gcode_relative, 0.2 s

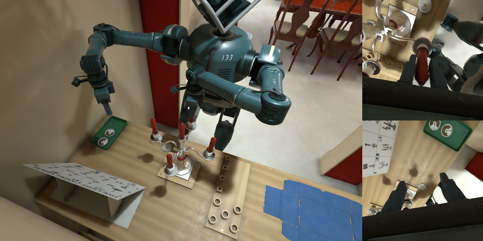R 437 -339 361, 0 -1 -100, -74 -67 1, 66. L 269 -19 301, 5 0 -100, -98 -21 -5, 26. Base. Camera 840 176 961, -59 -26 -77, -41 91 1

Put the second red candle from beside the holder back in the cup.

T2 G91 G1 X0.0 Y0.0 Z0.0 A0.0 B0.0 C0.0 S34.8
